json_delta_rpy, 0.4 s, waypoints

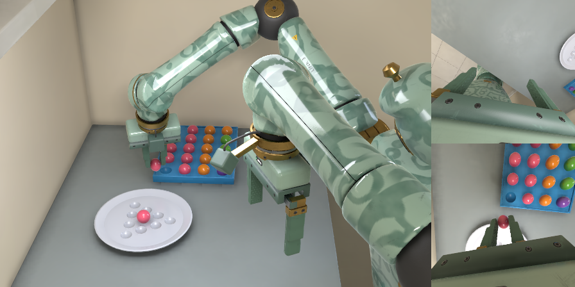R 454 -564 85, -4 -27 -96, -99 12 1, 24. L 407 -66 282, 0 0 -100, 0 -100 0, 110. Base. Camera 704 502 813, -30 -79 -53, -93 36 -1

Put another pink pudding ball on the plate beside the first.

{"right": {"position": {"x": 57.8, "y": 105.2, "z": -4.2}, "rotation": {"roll": 0.6, "pitch": -0.3, "yaw": 8.6}, "grip": 0.21}, "left": {"position": {"x": -0.3, "y": 0.1, "z": 0.1}, "rotation": {"roll": -0.1, "pitch": 0.0, "yaw": 0.0}}}
